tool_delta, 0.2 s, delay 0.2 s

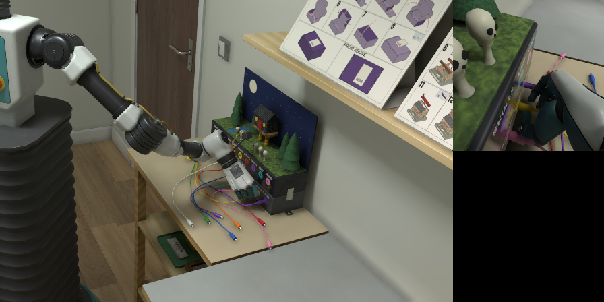R 177 1037 1627, 43 88 20, 41 1 -91, 8, tips 18 31 106, 18 64 108, 7 44 72, -10 41 63, -22 40 57. Base. Camera 1067, 4 47 88, 100 -8 0

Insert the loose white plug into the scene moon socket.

R490467448498494475504t499497501i500502500m500500502r500500503l501500502 B500500500
